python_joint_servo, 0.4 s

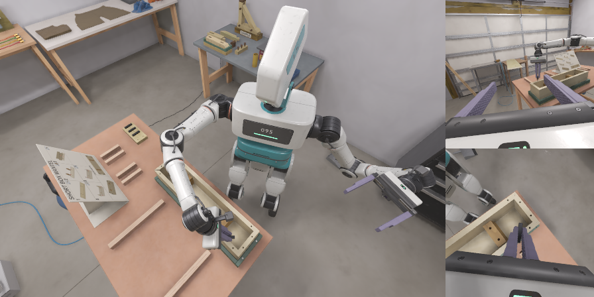R joints 100 19 -99 64 -59 80 -67, 543 -39 172, -13 35 -93, 95 32 -1, 10. L joints -6 37 64 119 -60 90 -35, 352 373 340, 67 -74 -7, -74 -68 2, 128. Torso joints 360. Base. Camera 725 22 1015, -55 -21 -81, -32 95 -2
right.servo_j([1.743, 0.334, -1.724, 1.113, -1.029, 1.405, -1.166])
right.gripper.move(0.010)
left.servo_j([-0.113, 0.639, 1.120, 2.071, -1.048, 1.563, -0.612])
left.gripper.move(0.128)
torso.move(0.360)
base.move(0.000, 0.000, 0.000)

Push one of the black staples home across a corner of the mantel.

right.servo_j([1.737, 0.317, -1.724, 1.094, -1.037, 1.403, -1.182])
right.gripper.move(0.000)
left.servo_j([-0.113, 0.639, 1.119, 2.070, -1.047, 1.564, -0.613])
